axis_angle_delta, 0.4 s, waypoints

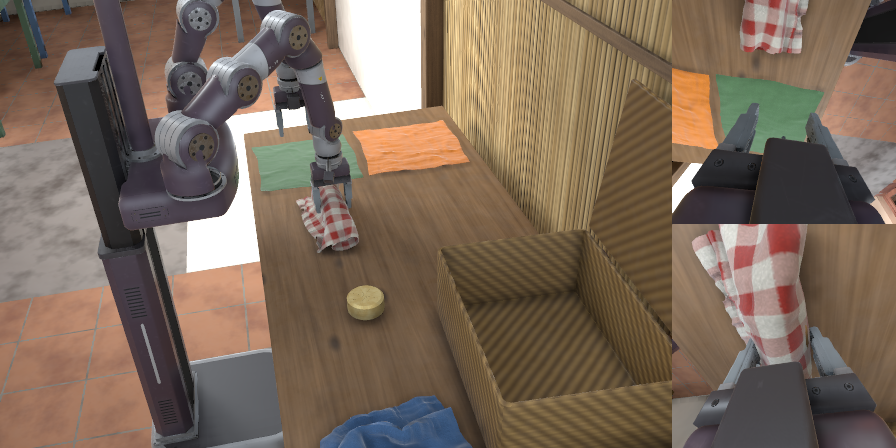R 379 15 57, 0 0 -100, 100 1 0, 71. L 321 219 191, -1 0 -100, -100 3 1, 69. Base. Camera 181 -1540 1011, 11 83 -54, 98 -18 -8

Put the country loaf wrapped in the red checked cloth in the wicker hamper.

right position: 0.0 -0.6 3.3; gripper: 6.8
left position: 0.0 0.0 0.0
base: 0.0 0.0 0.0
